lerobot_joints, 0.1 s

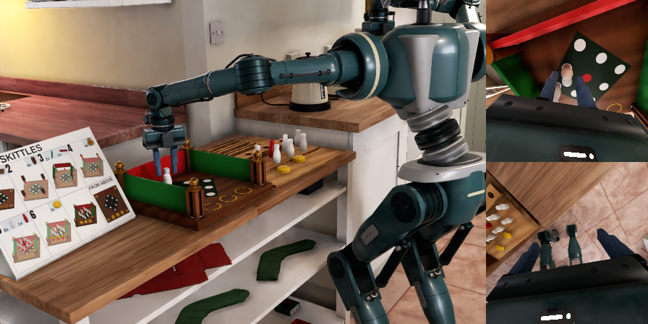R joints 120 41 -93 108 -63 98 -111, 389 -150 1048, 0 0 -100, 0 -100 0, 110. L joints 66 98 -82 71 -81 76 -32, 279 693 818, 1 0 -100, -7 -100 0, 35. Torso joints 307. Base. Camera -1144 1167 1295, 85 -43 -30, -46 -89 -4
{"right_j1.pos": 120.0, "right_j2.pos": 41.2, "right_j3.pos": -93.4, "right_j4.pos": 108.4, "right_j5.pos": -63.3, "right_j6.pos": 98.3, "right_j7.pos": -111.5, "right_grip.pos": 100, "left_j1.pos": 65.7, "left_j2.pos": 98.0, "left_j3.pos": -81.8, "left_j4.pos": 70.9, "left_j5.pos": -81.2, "left_j6.pos": 76.0, "left_j7.pos": -32.0, "left_grip.pos": 31, "t1.pos": 307.0, "forward.pos": 0.0, "left.pos": 0.0, "turn_left.pos": 0.0}

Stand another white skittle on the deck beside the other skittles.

{"right_j1.pos": 120.0, "right_j2.pos": 41.2, "right_j3.pos": -93.3, "right_j4.pos": 108.4, "right_j5.pos": -63.3, "right_j6.pos": 98.4, "right_j7.pos": -111.5, "right_grip.pos": 100, "left_j1.pos": 70.4, "left_j2.pos": 98.5, "left_j3.pos": -83.4, "left_j4.pos": 71.3, "left_j5.pos": -82.8, "left_j6.pos": 78.5, "left_j7.pos": -31.7, "left_grip.pos": 31, "t1.pos": 306.6, "forward.pos": 0.0, "left.pos": 0.0, "turn_left.pos": 0.0}
